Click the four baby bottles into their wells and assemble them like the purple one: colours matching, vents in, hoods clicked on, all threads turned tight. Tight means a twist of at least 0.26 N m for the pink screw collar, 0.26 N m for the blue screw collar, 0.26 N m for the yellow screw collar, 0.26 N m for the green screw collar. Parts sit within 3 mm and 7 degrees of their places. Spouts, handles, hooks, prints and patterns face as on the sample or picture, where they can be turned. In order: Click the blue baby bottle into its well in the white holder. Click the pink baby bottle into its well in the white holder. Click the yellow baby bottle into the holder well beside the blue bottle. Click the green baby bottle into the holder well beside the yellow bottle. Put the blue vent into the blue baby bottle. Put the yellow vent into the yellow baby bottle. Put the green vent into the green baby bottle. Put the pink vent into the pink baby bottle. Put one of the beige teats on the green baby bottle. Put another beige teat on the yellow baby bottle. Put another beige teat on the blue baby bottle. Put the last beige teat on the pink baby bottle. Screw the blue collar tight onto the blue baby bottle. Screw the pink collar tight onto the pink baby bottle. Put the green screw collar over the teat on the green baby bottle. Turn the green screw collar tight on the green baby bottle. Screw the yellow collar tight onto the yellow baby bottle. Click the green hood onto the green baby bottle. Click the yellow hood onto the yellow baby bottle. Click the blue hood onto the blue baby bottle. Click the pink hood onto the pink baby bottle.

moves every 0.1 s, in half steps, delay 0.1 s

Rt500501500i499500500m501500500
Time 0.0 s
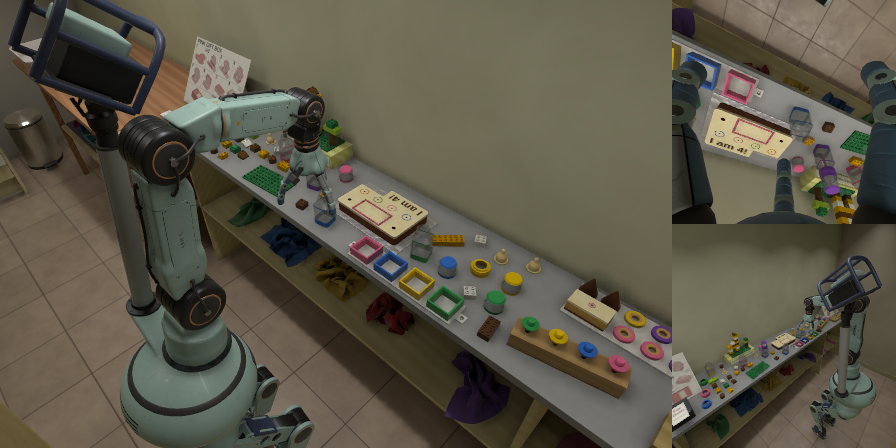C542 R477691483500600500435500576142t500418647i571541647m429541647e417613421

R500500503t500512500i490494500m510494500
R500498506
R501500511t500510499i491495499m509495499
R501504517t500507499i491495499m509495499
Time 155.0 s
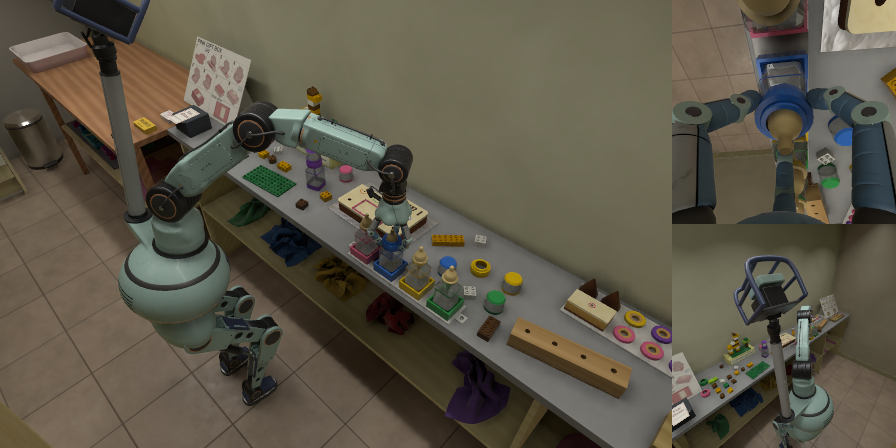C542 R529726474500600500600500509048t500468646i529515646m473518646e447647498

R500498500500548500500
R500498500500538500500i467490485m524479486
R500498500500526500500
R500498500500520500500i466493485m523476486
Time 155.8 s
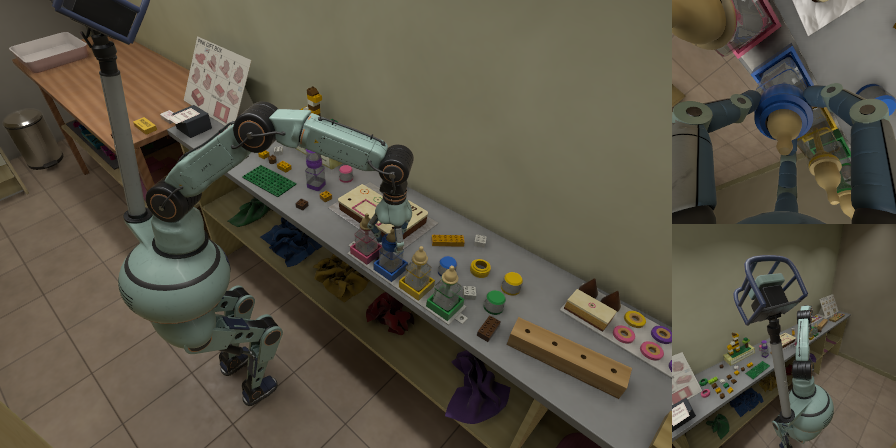C542 R529726474500600500595500468047t500468646i529511646m476521645e447648498

Ri466496485m521473485
hold
Rt500517494i474492489m520481489
R498498499t500506499i491498498m506493498
Rt500499500i502499500m499500500
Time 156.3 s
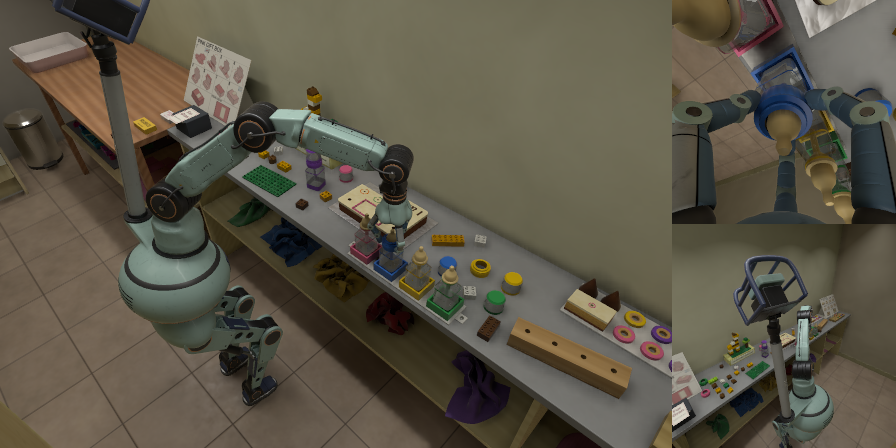C542 R529726475500600500596500472047t500468646i527514646m474519646e447648498

Rt500497500i503501500m497501500
R498496499t500495500i504502500m496502500
R500484500t500488500i510508500m489504500
R500466500500500500500t500491500i509508500m490502500
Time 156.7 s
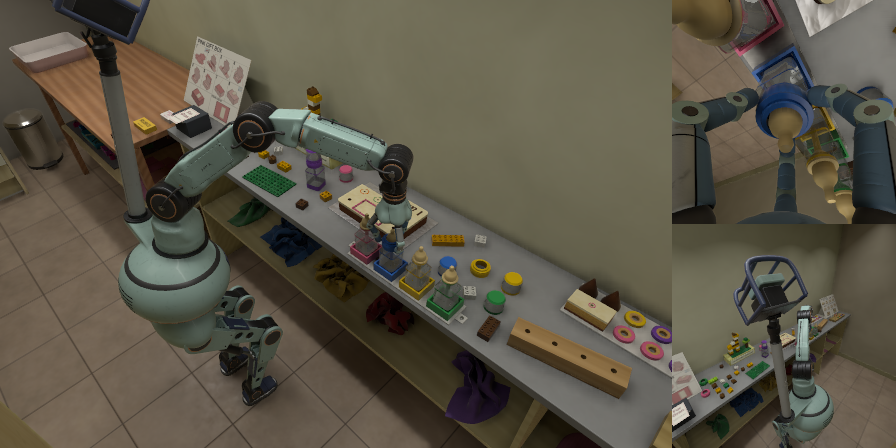C542 R529725474500600500596500471057t500463646i532516647m470522646e447647498

R496442505500496500500i506505500
R492424512500492500500i501502500
R482420524500490500500
R472426536500488500500
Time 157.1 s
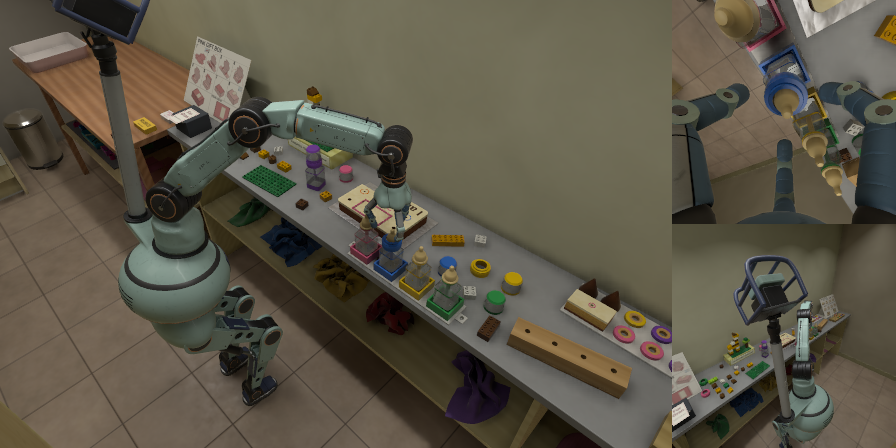C542 R528714475500600500597500474073t500456646i539522647m462523646e445645499

R457438553500488500500
R446456567500486500500
R438478579500486500500
R432492586500486503500
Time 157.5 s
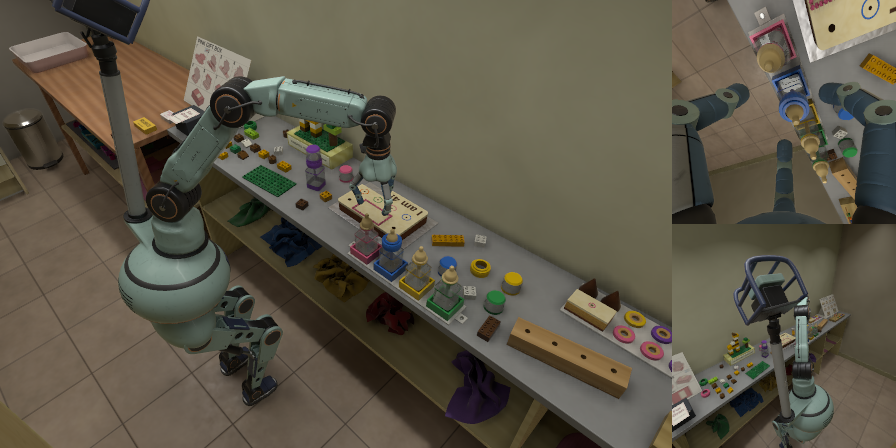C542 R518700489501600500599499485073t500456646i539522647m462523646e435634506

R432502586500484503500
R433510588502484501500
R432512586502484501500
R432512586502484501500
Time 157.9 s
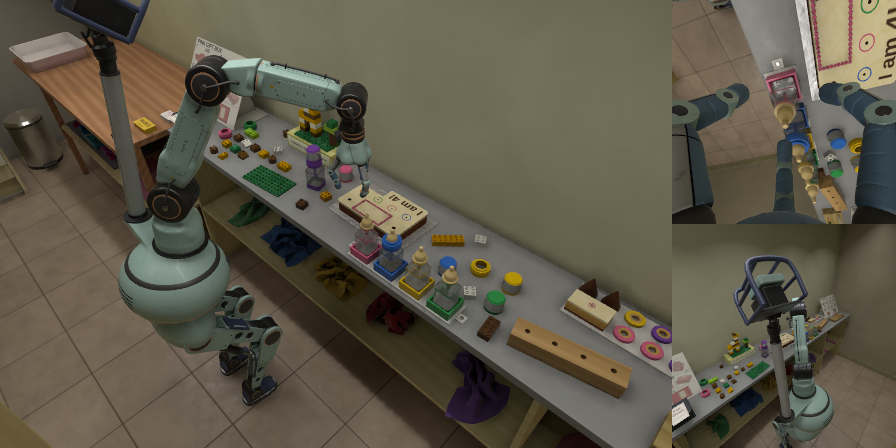C542 R503701508500600500600500497073t500456646i539522647m462523646e419624515

R432514586502482501500
R432514586500482500500
R433512585500482500500
R433512585502482501500
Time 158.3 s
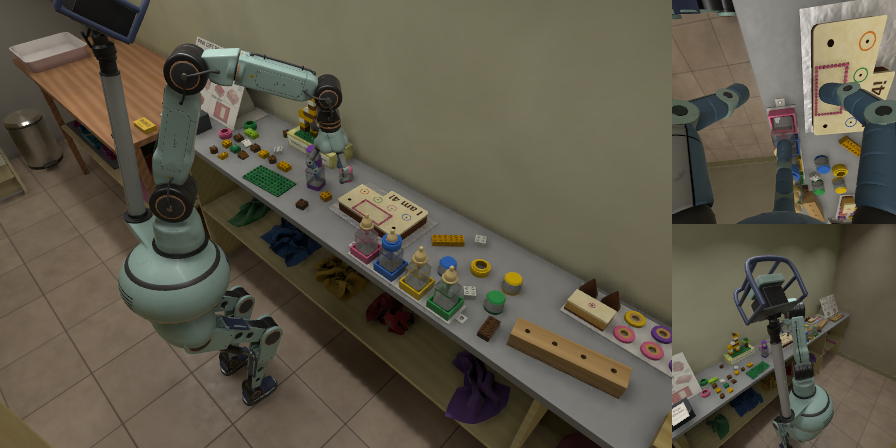C542 R490704525501600499600500509073t500456646i539522647m462523646e405619520

R432514586502482501500
R435514586502480501500
R435512586502480501500
R435512586502480501500
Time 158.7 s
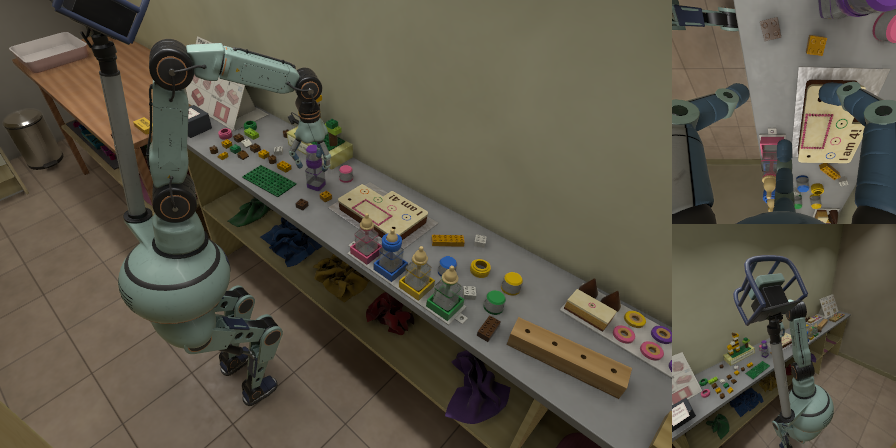C542 R475707544501600499597500523073t500456646i539522647m462523646e395616521

R430514588502480501500
R430514588502480501500
R430514588502480501500
R435514586502480501500
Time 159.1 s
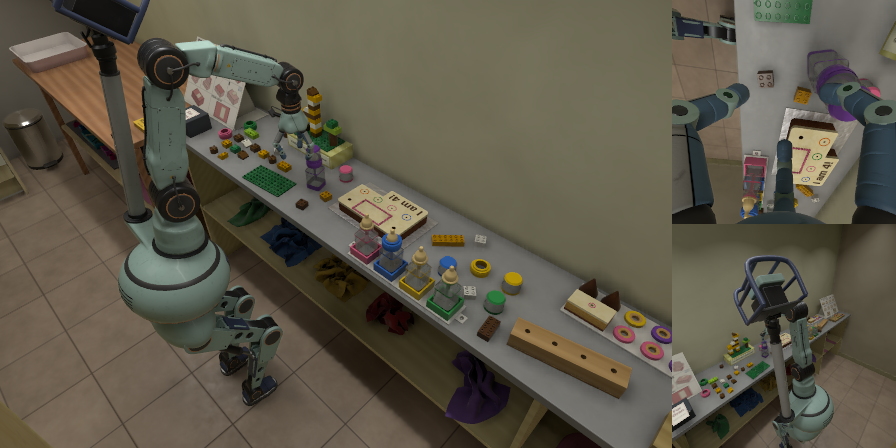C542 R458710566501600499592500539073t500456646i539522647m462523646e391615521

R433512588503478503500
R433512588502478501500
R433514588502480501500
R432514589502480501500
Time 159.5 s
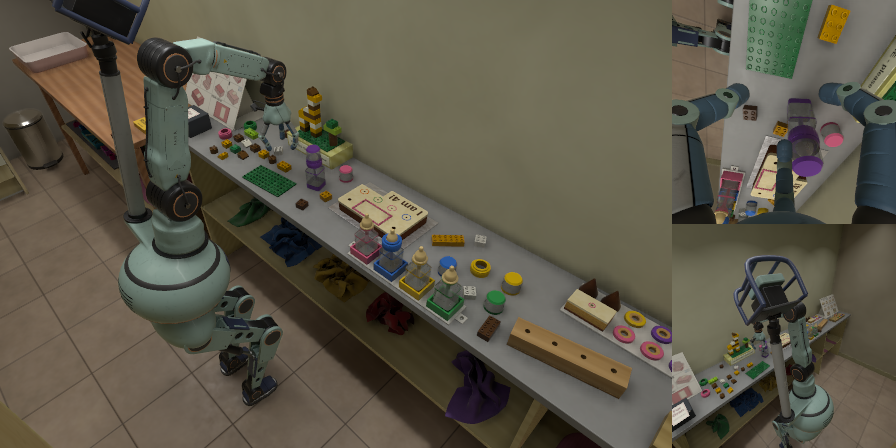C542 R443713585501600499584500554073t500456646i539522647m462523646e391615523

R432514589502480501500
R432514589502480501500
R435514589502480501500
R433514590502480501500
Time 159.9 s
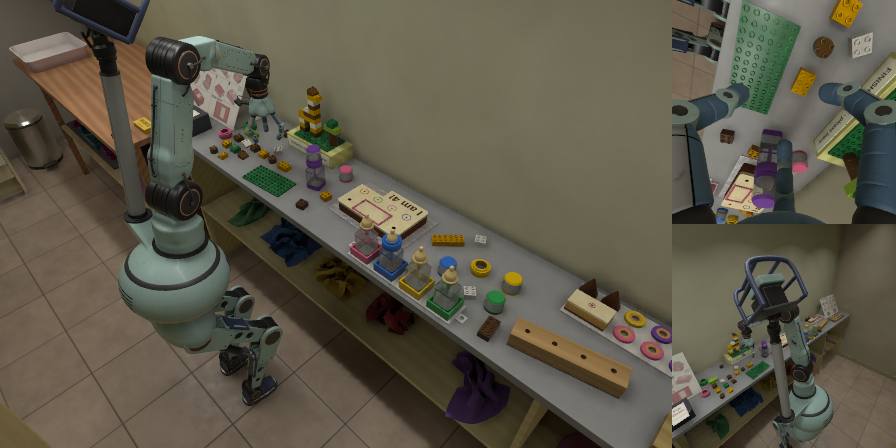C542 R428716604501600499575500566073t500456646i539522647m462523646e394618531

R433514588502482501500
R432514589502482501500
R432514589502480501500
R432516589502480501500
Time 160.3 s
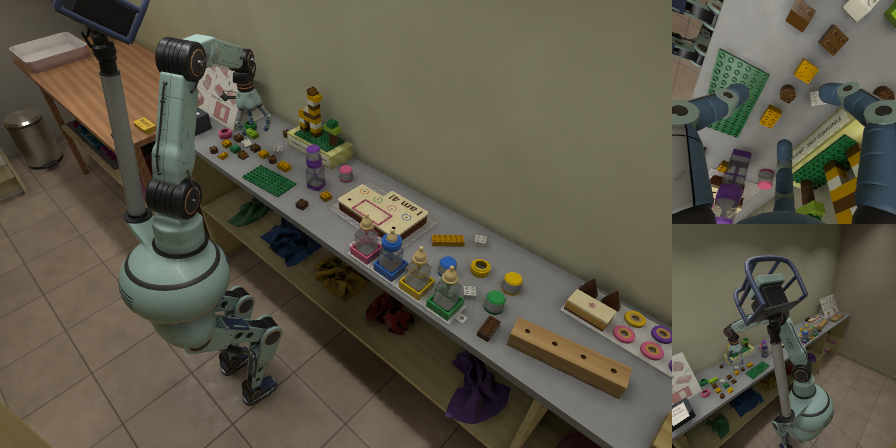C542 R415718621501600499566500575073t500456646i539522647m462523646e394622544

R433516588502482501500
R433514588502484501500
R432514589502484501500
R432514586502484501500
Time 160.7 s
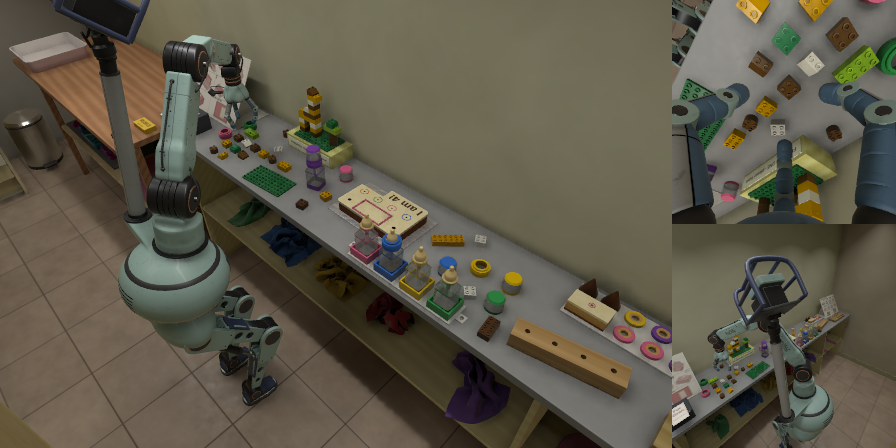C542 R398722643501600499554500584073t500456646i539522647m462523646e391630560

R433518585502486501500
R436522585502486501500
R438536582502486501500
R442550574502486501500
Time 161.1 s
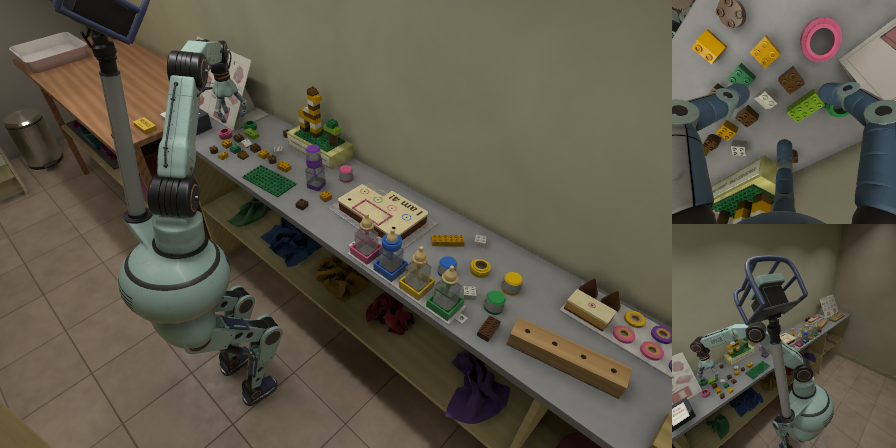C542 R383726662500600499544501590073t500456646i539522647m462523646e385642576

R456564555503488500500
R470572538503488500500
R486558520502490501500
R496540507502492501500
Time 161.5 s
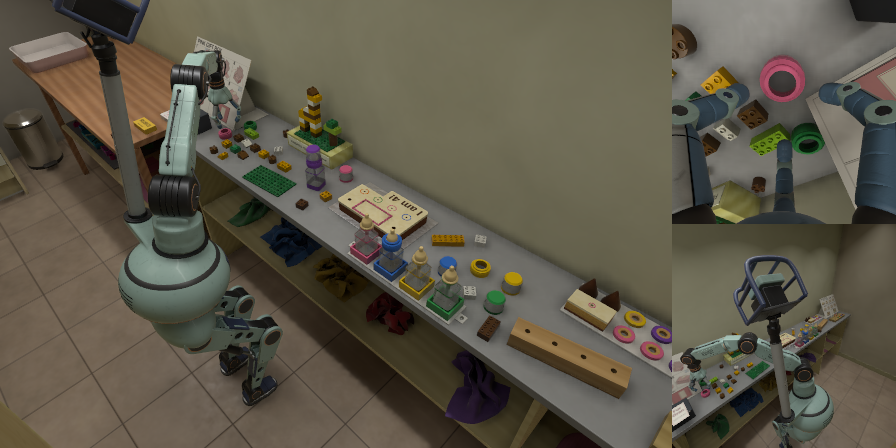C542 R375740673500600500535500594073t500456646i539522647m462523646e379657588

R502522501
R500508500500498500500
hold
hold
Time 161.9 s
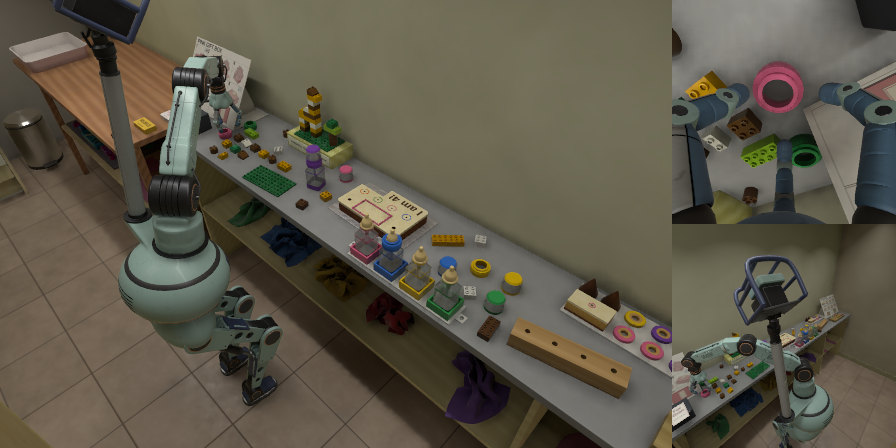C542 R374744674500600500532500595073t500456646i539522647m462523646e379660590

R494502492t500505500i496498500m504497500
R486508486
R486520488i496498500
R491530495t500504500i496497500m504497500
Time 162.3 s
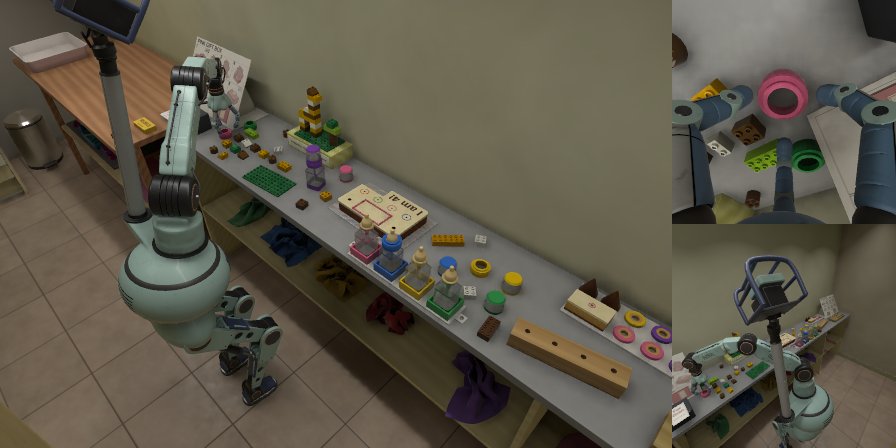C542 R373745672500600500533500595067t500459646i536521647m464521646e379659589

R497532497t500504500i496497500
R500524500t500504500i496497500m504498500
R500512500t500504500i495498500m504498500
Rt500504500i495498500
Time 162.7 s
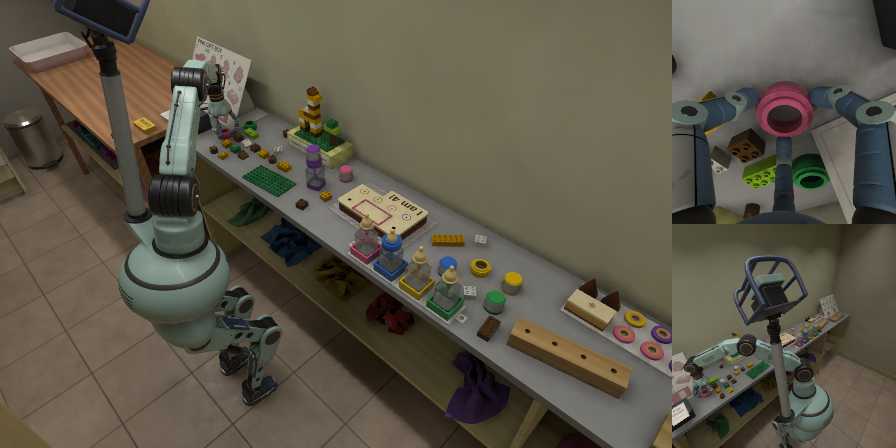C542 R372752671500600500532500595056t500464646i531518647m468518646e379660590

R500500500t500504501i495498500m503498501
Rt500501501i500499500m503498501
Rt500502499i497497499m503498499
Rt500506498i491494497m508495497
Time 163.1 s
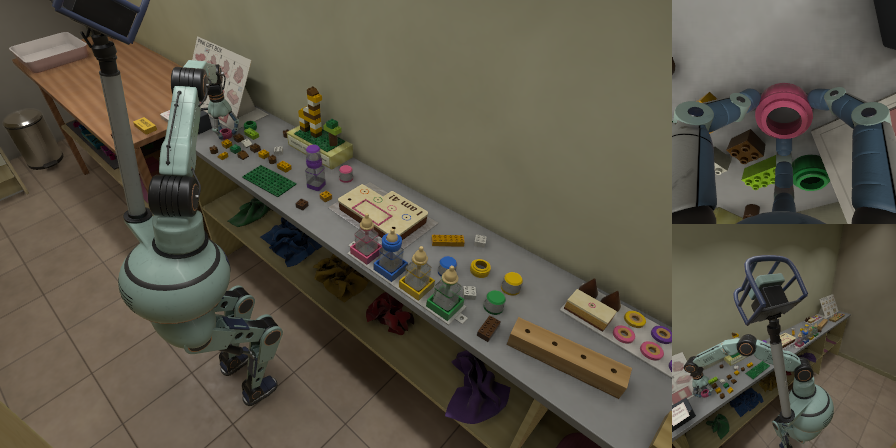C542 R372752671500600500532500595051t500467647i529517647m471517647e379660590

R500498500t500511496i485492494m512493495
R500484500500498500500m513493495
R500466500501496498500
R501444498500492500500
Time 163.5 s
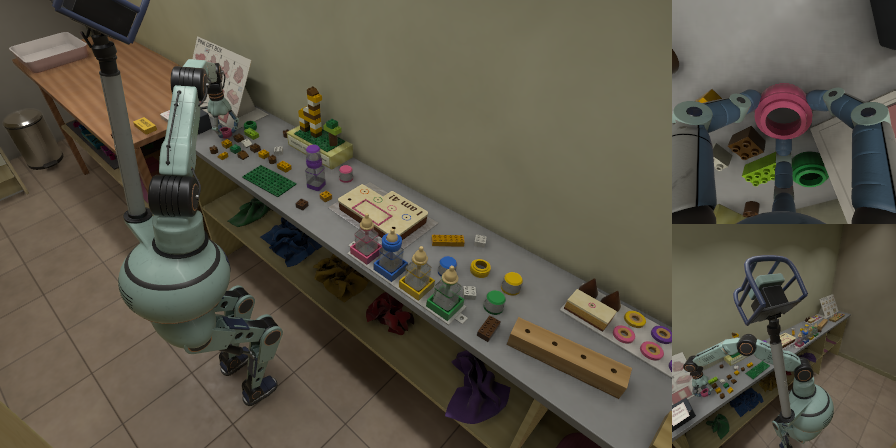C542 R372749671500600500532500595048t500468646i527516646m472516646e379659589

R505430491500490500500
R521434473500488500500
R539446452500486500500
R554464433500484500500
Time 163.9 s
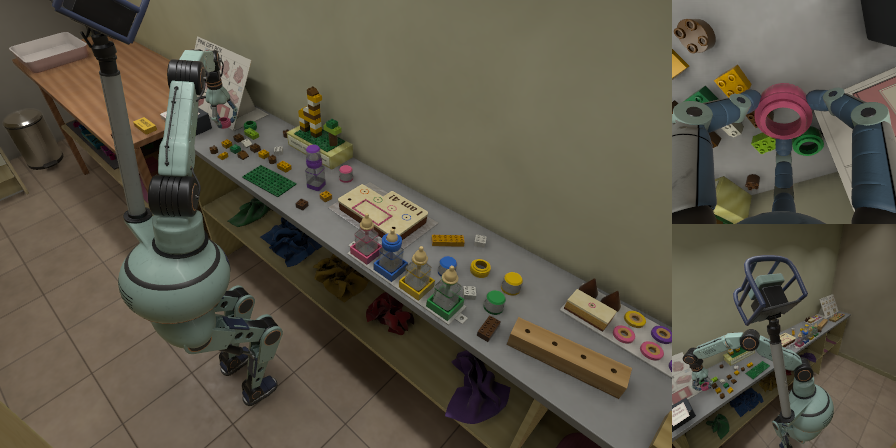C542 R375736667500600500524500597048t500468646i527516646m472516646e380652584

R563476423498482499500
R564482418497482500500
R566484417499482502500
R566484417500482500500
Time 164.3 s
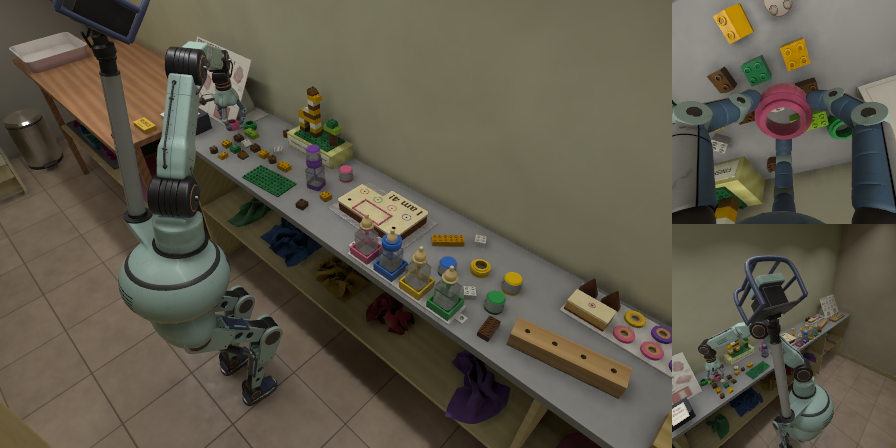C542 R389730650500600500510500599048t500468646i527516646m472516646e387638571

R566484417498480499500
R566484417498478499500
R566484417498478499500
R566484417498478499500
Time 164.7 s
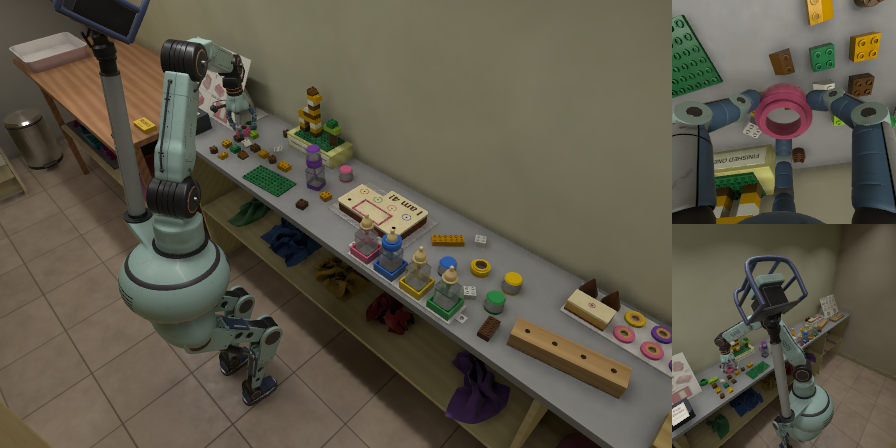C542 R403727631500600501494499600048t500468646i527516646m472516646e392627555

R566484417497478500500
R569482417497478500500
R567482418498476499500
R566484417498476499500i488492496
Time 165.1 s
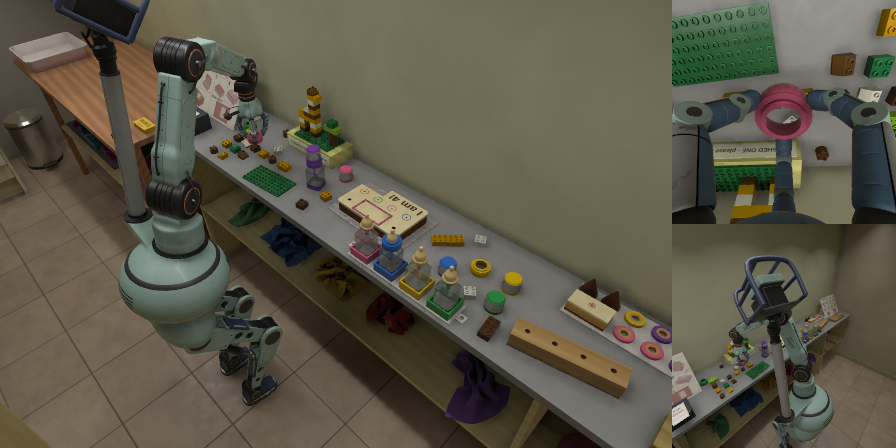C542 R418723613500600500477499597048t500468646i527516646m472516646e394621541

R564484418498476499500
R566484420498476499500
R566484420498476499500
R566484420498476499500
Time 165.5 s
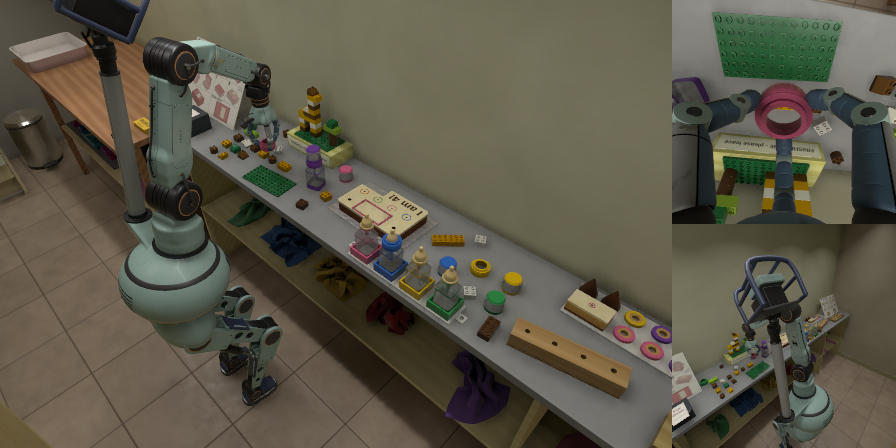C542 R432720594500600501459499591048t500468646i528516646m472516646e393617529

R566484417498476499500
R569482417498476499500
R567482418498478499500
R569484417498478499500
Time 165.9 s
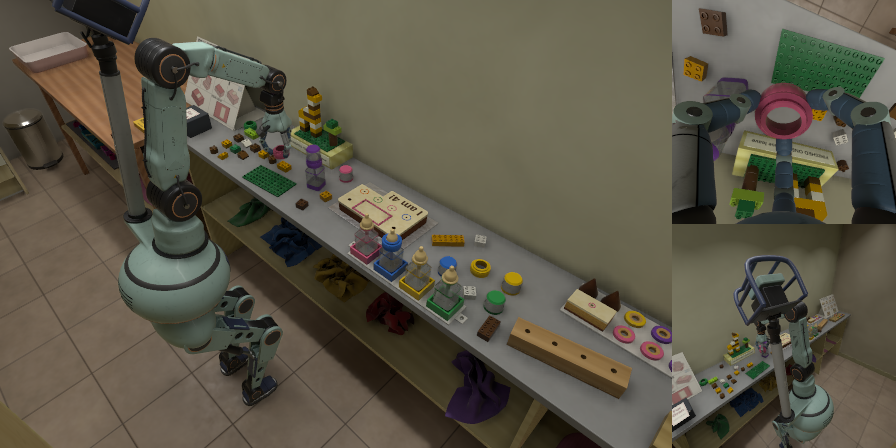C542 R446716576500600501444499583048t500468646i528516646m472516646e390615522

R567484418498476499500
R567484418497476497500
R569484417497478497500
R567484418498480499500
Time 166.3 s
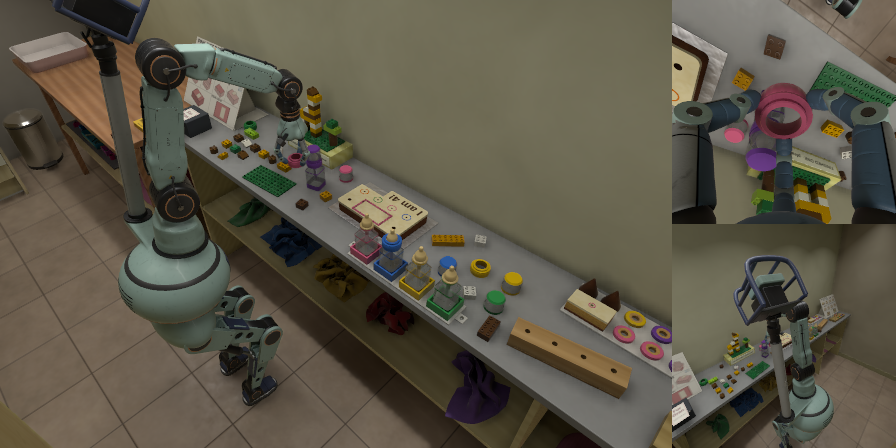C542 R460713557500600501430500571048t500468646i528516646m472516646e389615520

R567484418498480499500
R567484418498482499500
R569484417497482500500
R567484418497482500500
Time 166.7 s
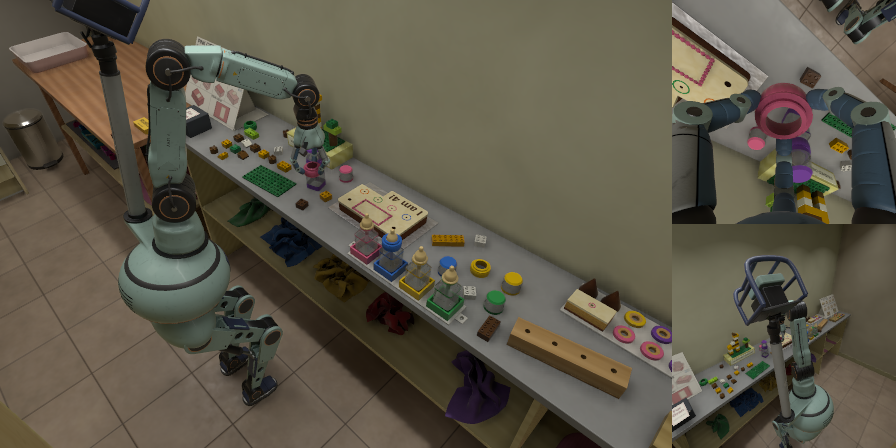C542 R475709539500600501420500560048t500468646i528516646m472516646e394616521

R569484417498482499500
R567484418498484499500
R569484417498486499500
R569484417498488499500
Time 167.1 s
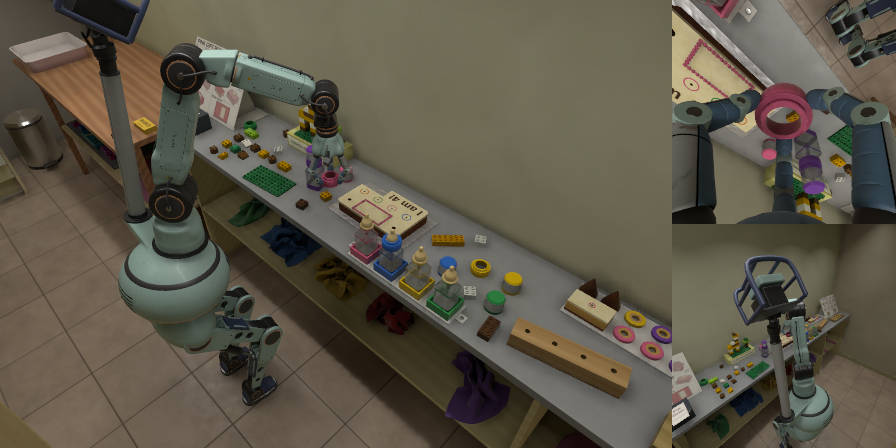C542 R489705521500600500413500549048t500468646i528516646m472516646e404618520

R567486415498488499500
R566488417498492499500
R564490418498496499500
R558506429
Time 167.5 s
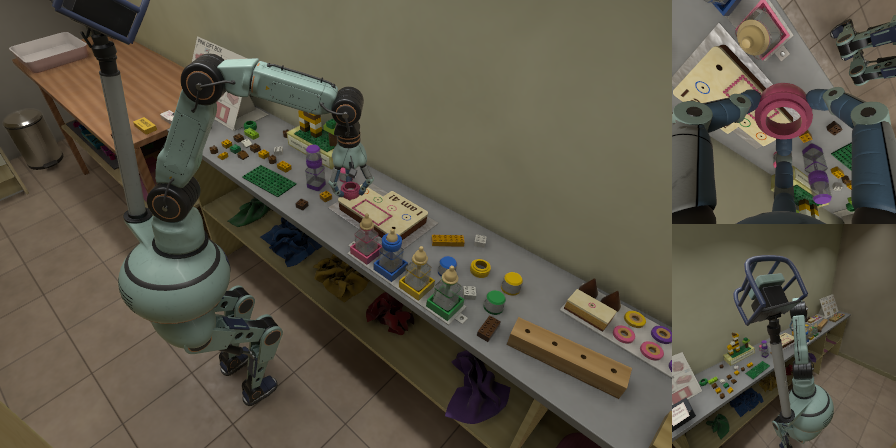C542 R504702502500600500410500543048t500468646i528516646m472516646e417623515

R548522441
R528530464
R513530485
R503518497
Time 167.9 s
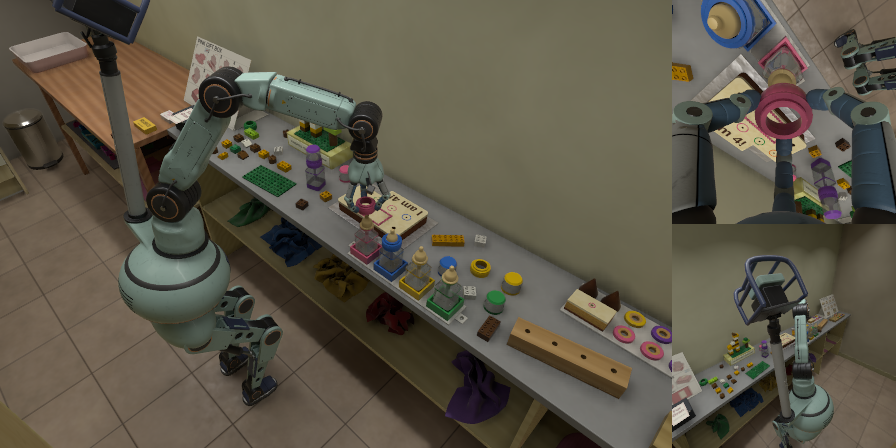C542 R512707491500600500409500543048t500468646i528516646m472516646e428629509

R500506500
hold
hold
R500512503t500512496i484492495m514491495
R502526504i484492494
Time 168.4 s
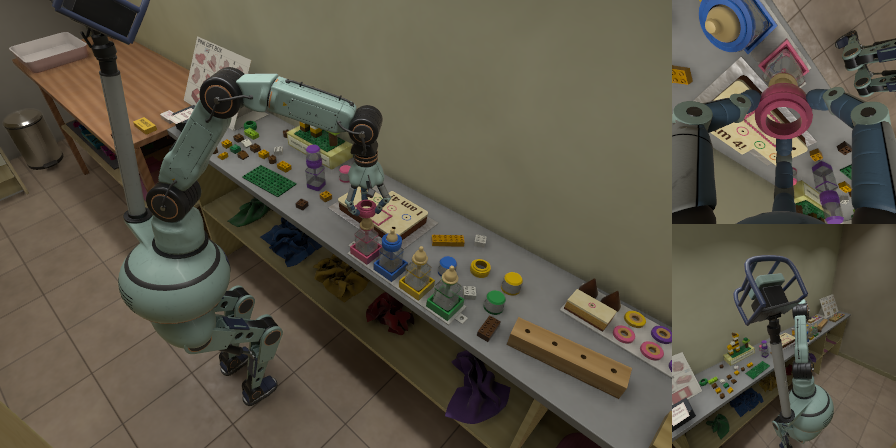C542 R513709491501600500410501543048t500468646i528516646m472516646e429630509

R502542504t500513496i484491494
R500550503m515491494
R502548501
R502540501
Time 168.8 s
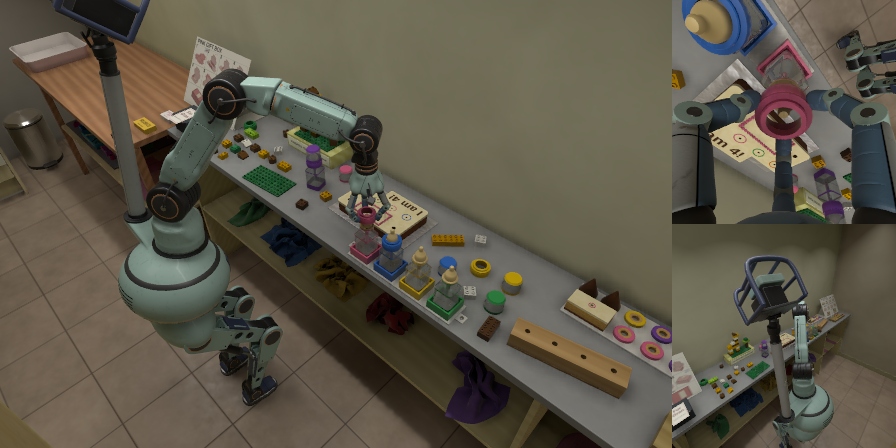C542 R513717492501600500410501543048t500468646i527516646m472516646e430631509

R500530500
R500522500500504500500
R500512500500520500500
R502506501501540498500
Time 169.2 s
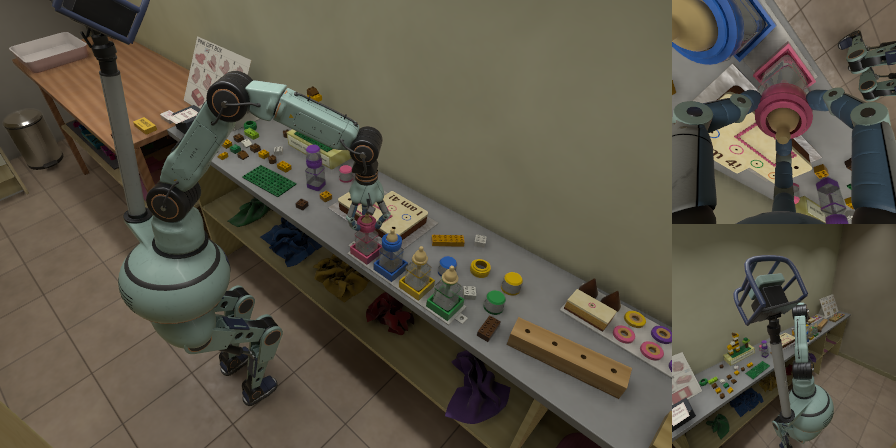C542 R513724492500600499410501544048t500468646i527516646m472516646e432632509

R502504501501568498500
R502504501502594501500
R502504501502604501500
R502504501500606500500
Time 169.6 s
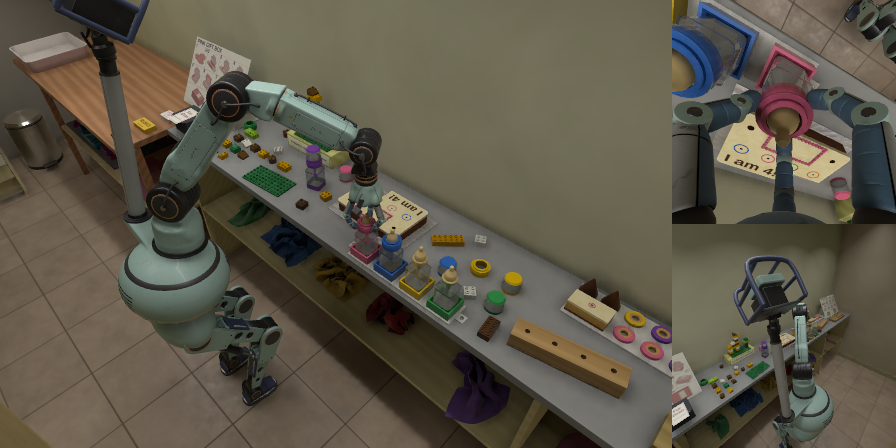C542 R513724492501600500440501580048t500468646i528516646m473516646e432632509

R502504501500606500500
R503504500501604498500
R503504500501604498500
R503504500503606500500
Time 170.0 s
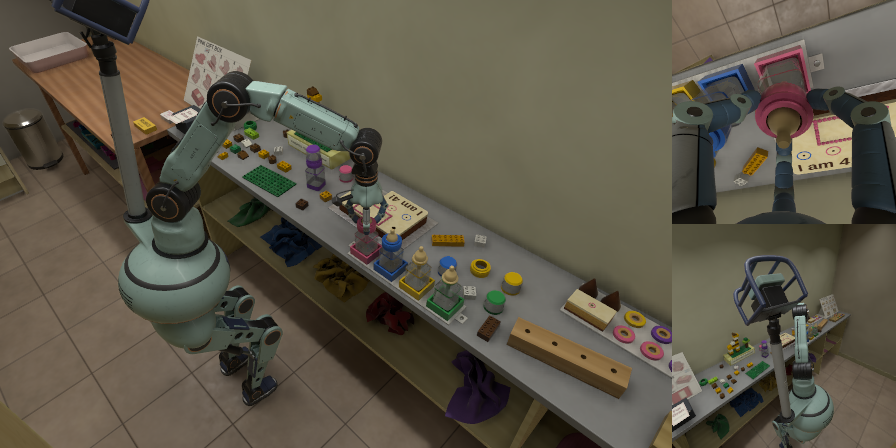C542 R513724491501600499515500599048t500468646i528516646m473516646e432632509

R503504500503606500500
R502504501500606500500
R502504501500604500500
R503504500501604498500
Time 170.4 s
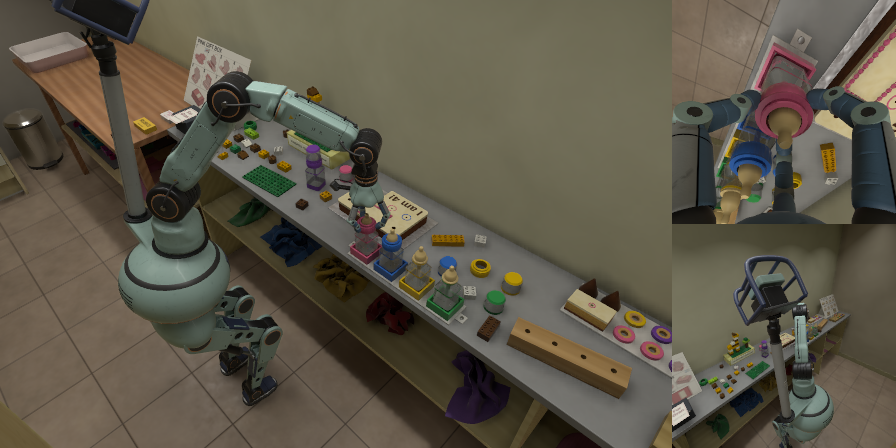C542 R513725491501600500581500558048t500468646i528515646m472516646e432632509

R503504500501606498500
R503504500500606500500
R503504500500606500500
R503504500501604498500
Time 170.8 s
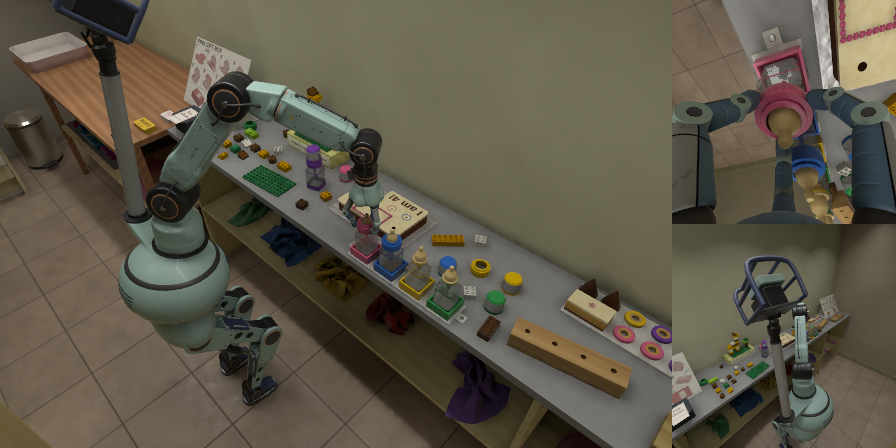C542 R513725491501600500600499493048t500468646i528515646m472516646e433633509

R503504500501606498500
R503504500500606500500
R502504501500606500500
R502504501501606498500
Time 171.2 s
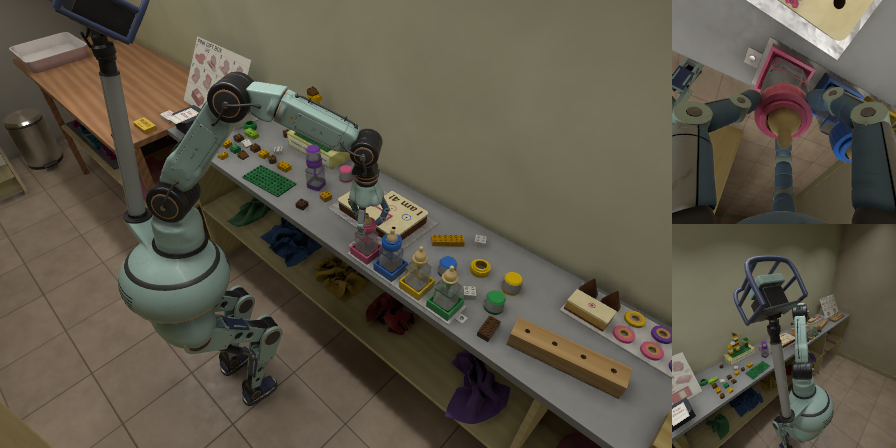C542 R513725491500600500566500425048t500468646i527516646m472515646e433633509

R503504500501604498500
R503504500500606500500
R502504501500604500500
R502504501500606500500m515493495
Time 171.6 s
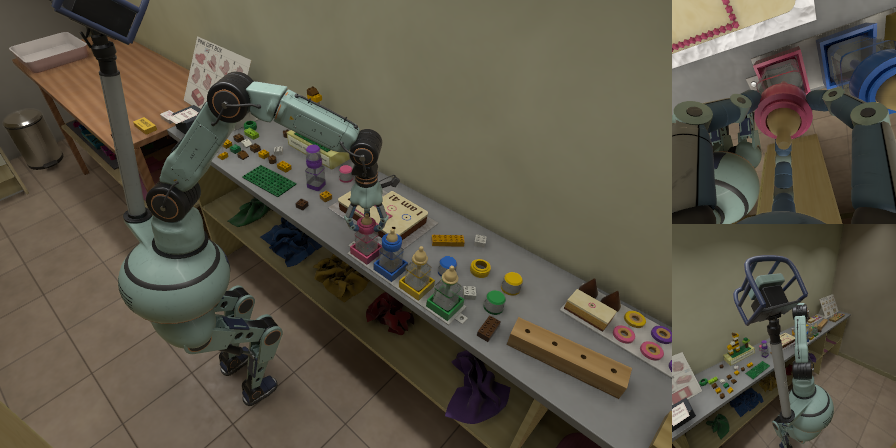C542 R513725491501600500483500401048t500468646i527516646m472516646e433633509

R502504501500606500500
R503504500500606500500
R503504500500604500500
R502504501500600500500
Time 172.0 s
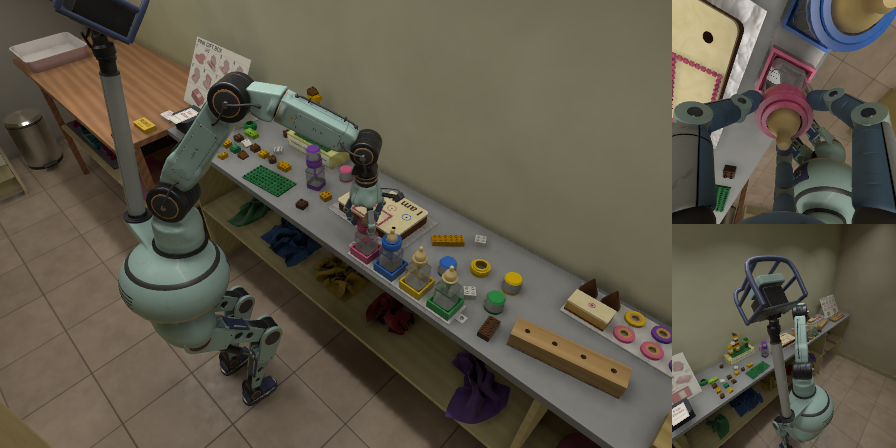C542 R513725492501600500418501443048t500469646i527516646m472517646e433633509

R502504501500582500500
R502504501500556500500
R502504501500530500500
hold
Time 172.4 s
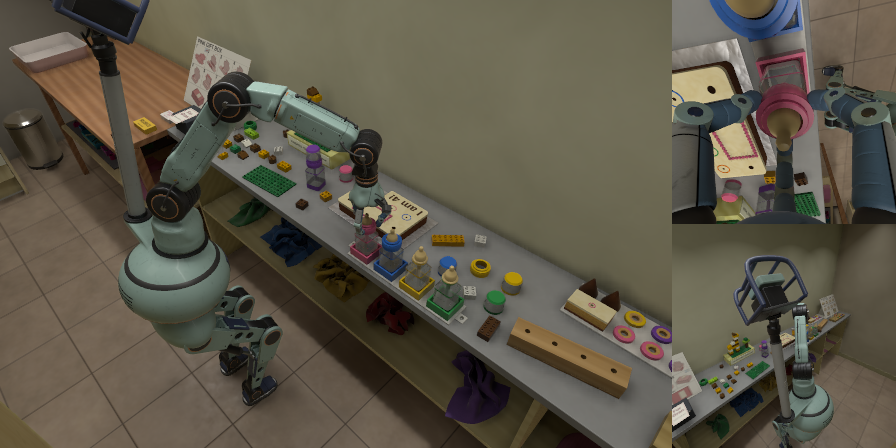C542 R513725492501600500400501496048t500469646i528516646m472517646e433633509

hold
Rt500509497i488493496m511493496
R500502500t500503499i496497499m504497499
R500502500500498500500t500499500i501500500m499500500
R500502500500492500500t500497500i502501500m497502500
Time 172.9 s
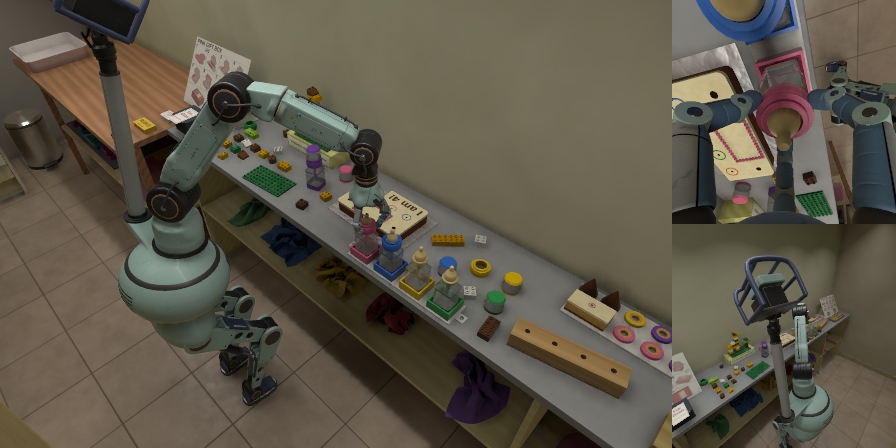C542 R513725492501600499400501504049t500468646i529517646m472517646e433633509

R500502500500474500500t500495500i504502500m496503500
R500500500500452500500t500493500i505503500m494503500
R500500500500430500500m496501501
R500500500500412500500i502501500
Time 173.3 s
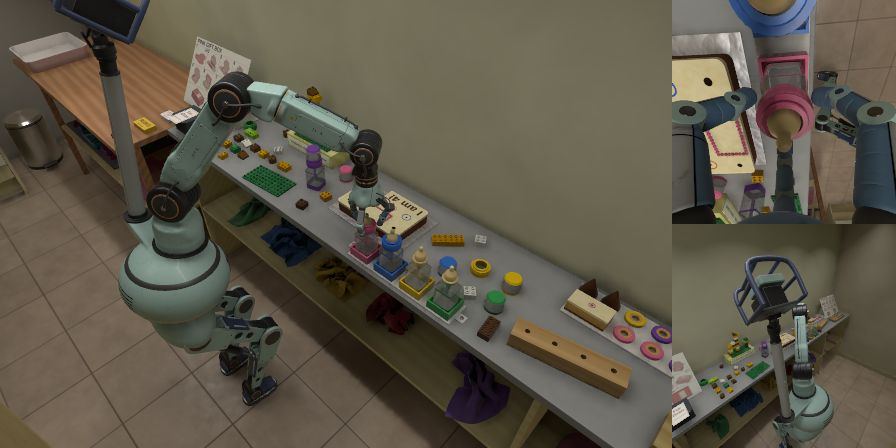C542 R513725492501600500403501477061t500462646i533519647m467520646e433633509

R500500500500406500500
R500498500500402500500
R500498500500402500500t500500501
R500500500500404500500
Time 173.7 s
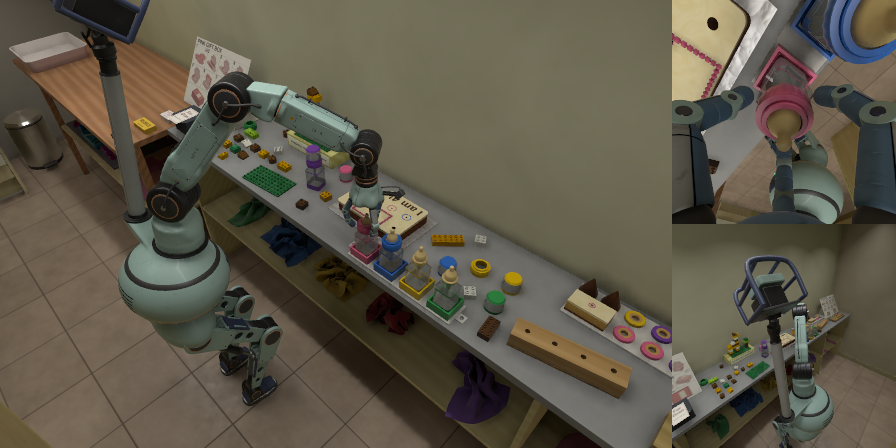C542 R513725492501600500442500419064t500460646i534520647m465520647e432633509

R500502500500404500500
R500500500500404500500
R500500500500404500500
R500500500500404500500
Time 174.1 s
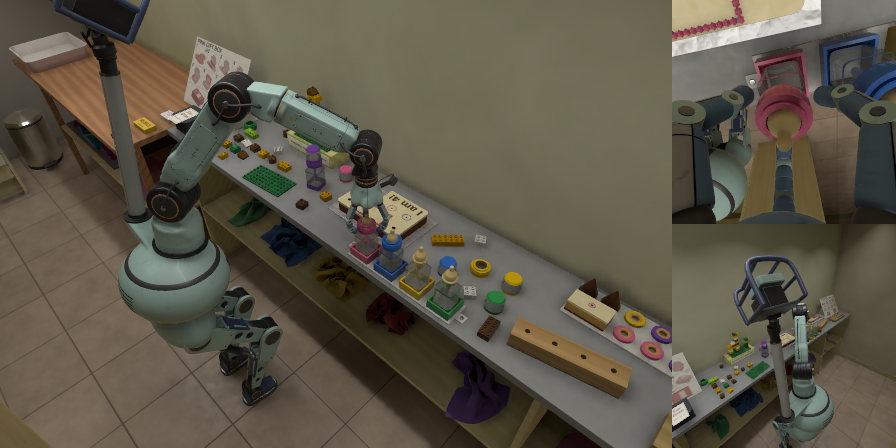C542 R513725492501600500512500401064t500460647i534520647m465520647e433633509

R500500500500404500500
R500500500500402500500
R500500500498404499500
R500500500498404499500
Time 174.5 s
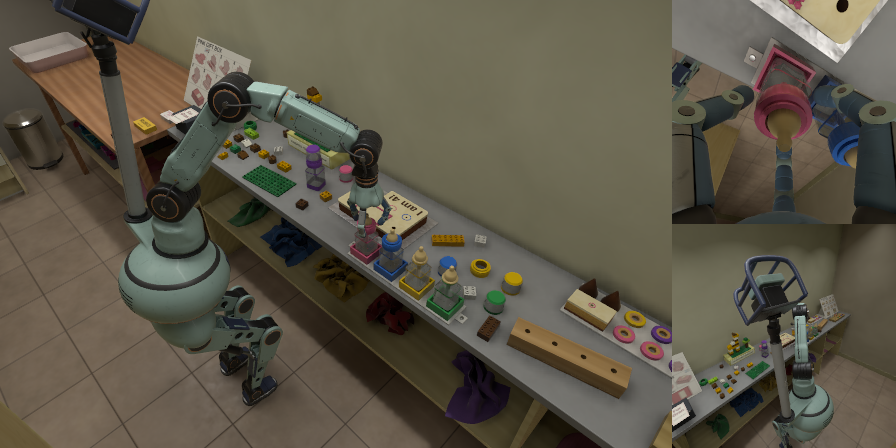C542 R513725492501600500575500434064t500460647i534520647m465520647e433633509

R500500500500404500500
R500500500499406502500
R500500500499420502500
R500500500500440500500
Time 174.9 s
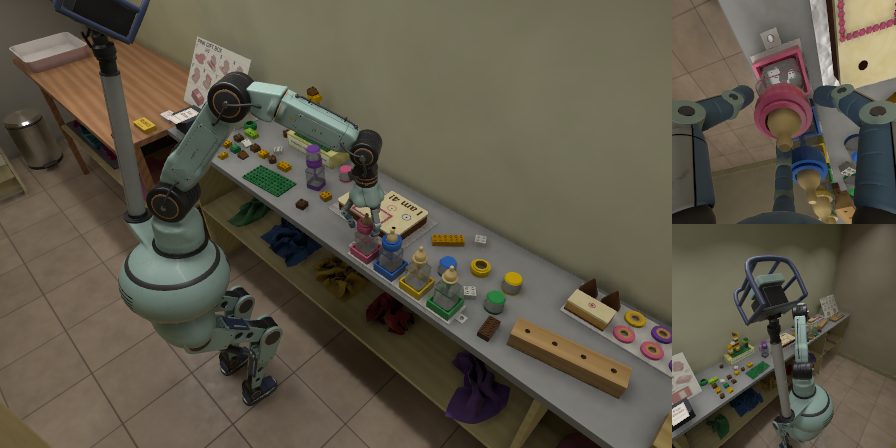C542 R513725492501600500600499499064t500460647i534520647m465520647e433633509

R500500500500468500500
R500500500500490500500
hold
hold
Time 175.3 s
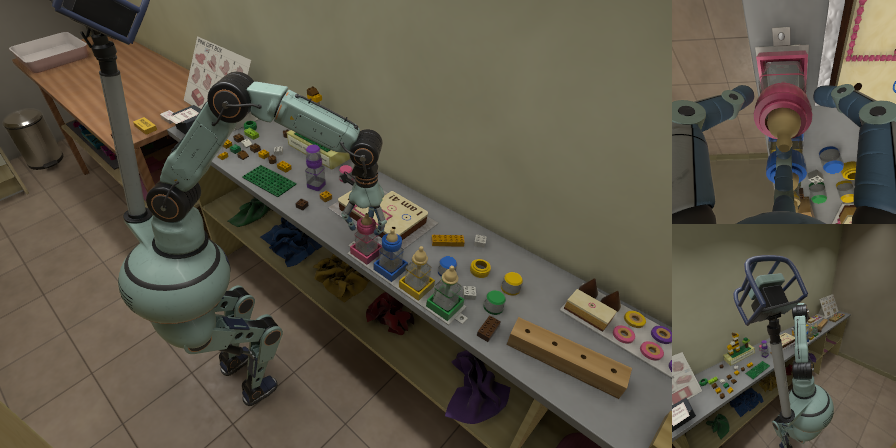C542 R513725492501600500598499520064t500460647i534520647m465520647e433633509

Rt500506500i496498500m504497500
R500502500500502500500
Rt500506500i496498500m504498500
R500502500500506500500t500506500i496497500m505498500
R500500500500518500500t500501499i496497500m505498500
